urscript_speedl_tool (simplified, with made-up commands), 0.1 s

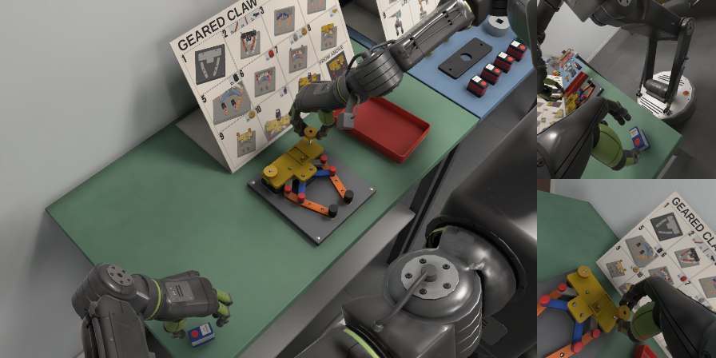R 89 830 694, 0 100 2, -90 -1 43, 19, tips 15 29 124, 24 63 126, 6 63 125, -10 42 56, -22 42 51. L -111 854 298, 1 100 -1, -91 0 -41, 50, tips 15 -14 124, 24 -79 125, 6 -79 125, -10 -40 66, -21 -39 60. Base. Camera 915, 0 82 57, 100 0 0

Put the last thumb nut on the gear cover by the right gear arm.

right: speedl(in_tool([-0.002, 0.003, 0.021, 0.00, 0.00, 0.00]), a=5)
right: rq_move(244)
right: set_thumb([0.000, 0.000, 0.000])
right: set_index([0.000, 0.000, 0.000])
right: set_middle([0.000, 0.000, 0.000])
right: set_ring([0.000, 0.000, 0.000])
right: set_little([0.000, 0.000, 0.000])
left: speedl(in_tool([0.000, 0.000, 0.000, 0.00, 0.00, 0.00]), a=5)
left: rq_move(121)
left: set_thumb([0.000, 0.000, 0.000])
left: set_index([0.000, 0.000, 0.000])
left: set_middle([0.000, 0.000, 0.000])
left: set_ring([0.000, 0.000, 0.000])
left: set_little([0.000, 0.000, 0.000])
set_base([0.000, 0.000, 0.00])
